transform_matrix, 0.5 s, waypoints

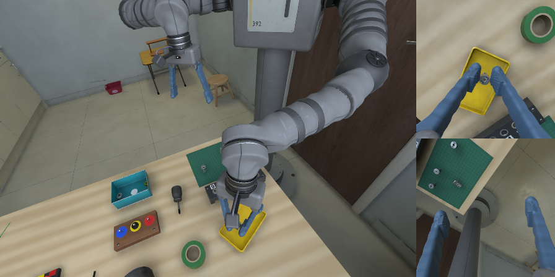R 473 -136 240, 0 0 -100, 13 -99 0, 124. L 728 149 60, 21 2 -98, 9 -100 0, 17. Camera 899 240 564, -57 -45 -69, -52 85 -12
right matrix: 0.992 0.127 0.001 0.473 0.127 -0.992 0.000 -0.136 0.001 0.000 -1.000 0.240; gripper: 0.124
left matrix: 0.974 0.088 0.208 0.728 0.086 -0.996 0.018 0.149 0.209 0.001 -0.978 0.060; gripper: 0.017

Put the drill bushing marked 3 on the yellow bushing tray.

right matrix: 0.992 0.126 0.001 0.473 0.126 -0.992 0.000 -0.136 0.001 0.000 -1.000 0.240
left matrix: 0.975 0.089 0.206 0.728 0.087 -0.996 0.018 0.149 0.206 0.001 -0.978 0.040; gripper: 0.027
